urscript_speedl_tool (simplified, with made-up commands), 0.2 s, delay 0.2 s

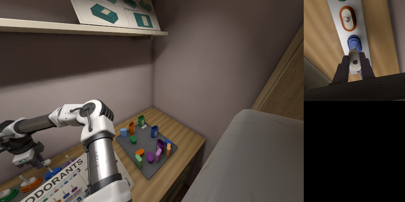R -545 516 271, 0 100 0, -56 0 83, 23. Base. Head -42 31. Camera 650, 0 51 86, 100 0 0

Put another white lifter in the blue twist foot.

speedl(in_tool([0.003, -0.002, 0.115, 0.00, 0.00, 0.00]), a=5)
rq_move(210)
set_base([0.000, 0.000, 0.00])
set_head([0.00, 0.00])
